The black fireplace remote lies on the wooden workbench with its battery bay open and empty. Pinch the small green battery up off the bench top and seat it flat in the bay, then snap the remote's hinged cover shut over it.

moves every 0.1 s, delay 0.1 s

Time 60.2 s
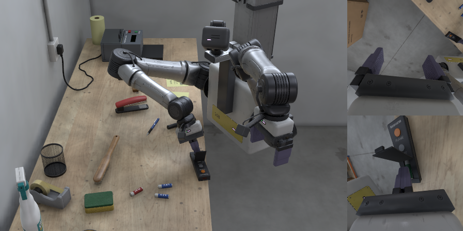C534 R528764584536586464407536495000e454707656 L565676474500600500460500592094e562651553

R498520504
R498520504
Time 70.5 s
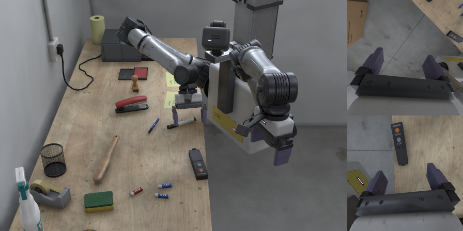C534 R520740596507589455401500484094e463681676 L565676474500600500460500592094e562652553

hold
hold
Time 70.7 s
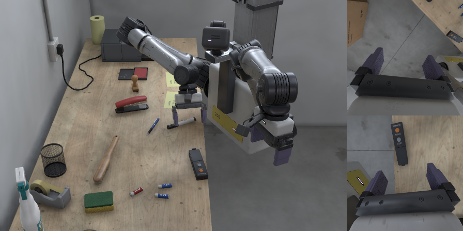C534 R520740596507589455401500484094e463681676 L565676474500600500460500592094e562652553

hold
hold
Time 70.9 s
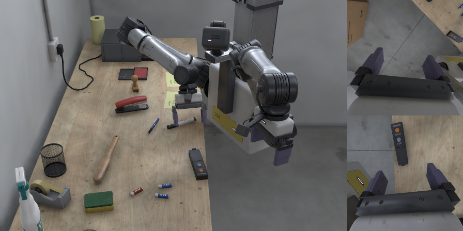C534 R520740596507589455401500484094e463681676 L565676474500600500460500592094e562652553

done
